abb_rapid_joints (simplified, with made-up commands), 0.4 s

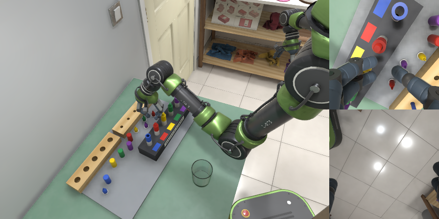R joints -3 55 20 2 -115 3, 660 -186 82, 0 0 -100, 100 0 0, 126, tips 0 -75 146, 12 74 147, -12 74 147. L joints 39 13 104 -20 -87 -151, 441 551 157, -4 -7 -100, 30 95 -8, 19, tips 0 19 146, 12 -18 147, -12 -17 147. Torso joints 675. Base. Camera -204 572 935, 64 -8 -76, -20 -98 -8
T_ROB_R: MoveAbsJ [-3.0,54.9,20.1,2.1,-114.9,3.2], v10, fine, tool0;
T_ROB_R: g_MoveTo 126.1;
T_ROB_R: Set_thumb [0.0,-74.8,145.6];
T_ROB_R: Set_index [11.5,73.6,146.7];
T_ROB_R: Set_middle [-11.5,73.6,146.7];
T_ROB_L: MoveAbsJ [38.7,13.3,104.4,-19.6,-87.4,-151.3], v10, fine, tool0;
T_ROB_L: g_MoveTo 19.4;
T_ROB_L: Set_thumb [0.0,19.0,145.6];
T_ROB_L: Set_index [11.5,-17.6,146.6];
T_ROB_L: Set_middle [-11.5,-17.4,146.5];
Set_torso [674.5];
Set_base [0.0,0.0,0.0];

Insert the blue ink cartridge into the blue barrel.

T_ROB_R: MoveAbsJ [-3.0,54.7,20.4,2.1,-115.1,3.2], v10, fine, tool0;
T_ROB_L: MoveAbsJ [33.1,27.3,84.7,-24.0,-83.1,-142.3], v300, fine, tool0;
T_ROB_L: g_MoveTo 17.7;
T_ROB_L: Set_thumb [0.0,18.1,145.6];
T_ROB_L: Set_index [11.5,-17.1,146.5];
T_ROB_L: Set_middle [-11.5,-16.9,146.8];
